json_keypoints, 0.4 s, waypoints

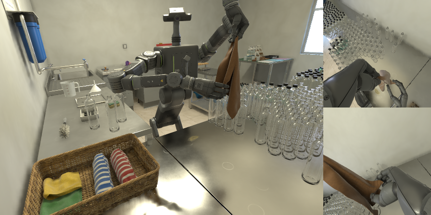R 535 -69 383, 7 96 -26, 100 -7 0, 31, tips 15 23 124, 21 70 125, 4 70 125, -12 70 121, -28 73 109. L 513 -3 583, 18 -47 -86, -26 -87 42, 0, tips 14 -46 124, 21 -53 126, 3 -47 125, -13 -47 121, -28 -49 110. Base. Camera 1111 -640 604, -84 38 -38, 43 90 -4
{"right": {"points": [526.5, -184.5, 413.7, 509.0, -66.9, 382.9, 560.2, -70.6, 382.9], "thumb": [14.9, 23.4, 124.4], "index": [20.9, 69.5, 125.1], "middle": [3.8, 70.0, 125.0], "ring": [-12.4, 70.0, 121.1], "little": [-27.6, 72.8, 109.4]}, "left": {"points": [492.0, 53.6, 686.6, 510.6, -11.7, 587.2, 515.7, 5.7, 578.8], "thumb": [13.8, -45.6, 123.6], "index": [21.0, -52.6, 126.3], "middle": [2.6, -47.0, 125.2], "ring": [-12.9, -46.8, 121.2], "little": [-27.8, -49.3, 109.6]}, "base": [0.0, 0.0, 0.000]}

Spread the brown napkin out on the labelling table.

{"right": {"points": [526.6, -184.5, 413.6, 509.2, -67.0, 382.9, 560.2, -70.6, 382.8], "thumb": [14.9, 23.5, 124.4], "index": [20.8, 69.5, 125.1], "middle": [3.8, 69.9, 125.1], "ring": [-12.3, 70.1, 121.1], "little": [-27.6, 72.8, 109.3]}, "left": {"points": [491.9, 53.6, 686.6, 510.6, -11.8, 587.2, 515.7, 5.6, 578.7], "thumb": [18.7, -73.7, 109.0], "index": [19.3, -31.2, 116.7], "middle": [4.7, -39.3, 120.6], "ring": [-12.9, -47.1, 121.6], "little": [-27.7, -49.3, 109.6]}, "base": [-0.1, 0.0, 0.000]}
